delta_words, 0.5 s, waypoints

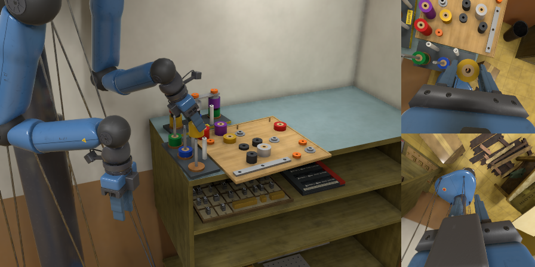R -203 684 915, 0 100 0, -35 0 -94, 30. L -21 626 1296, 42 88 24, 49 0 -87, 48. Base. Camera 808, -1 46 89, 100 1 0

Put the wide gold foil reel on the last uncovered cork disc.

L left 2 down 60 away 2 close 6 B500500500
